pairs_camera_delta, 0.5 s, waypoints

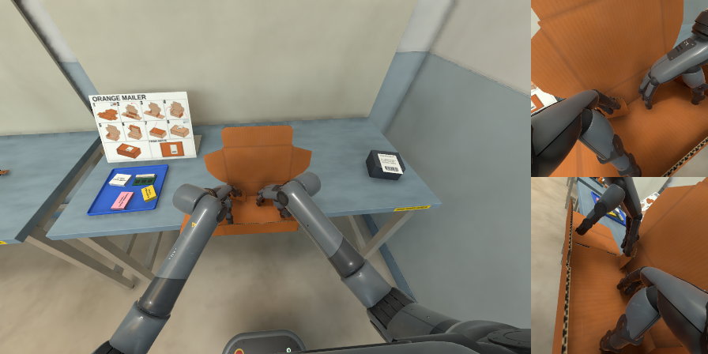R 21 119 748, -1 67 74, -81 -44 39, 84, tips 16 -6 123, 28 95 125, 6 94 124, -17 97 121. L -114 109 704, 27 67 69, -8 73 -67, 96, tips 17 13 122, 29 -105 124, 6 -107 125, -18 -107 121. Base. Camera 1495, 0 -68 -73

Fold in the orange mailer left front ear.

R: position x=+3 y=+13 z=+12 rotation rx=-0.9 ry=-0.1 rz=+0.0 grip=-3 thumb thumb_x=+1 thumb_y=+4 thumb_z=+1 index index_x=+0 index_y=+1 index_z=+0 middle middle_x=+0 middle_y=+2 middle_z=+1 ring ring_x=+0 ring_y=+0 ring_z=+1 | L: position x=-1 y=-20 z=-20 rotation rx=-0.4 ry=+0.1 rz=+0.2 grip=-15 thumb thumb_x=+0 thumb_y=-11 thumb_z=+2 index index_x=-1 index_y=+12 index_z=+1 middle middle_x=+0 middle_y=+12 middle_z=+0 ring ring_x=+1 ring_y=+12 ring_z=+0 | base forward=+0 left=+0 turn_left=+0.0
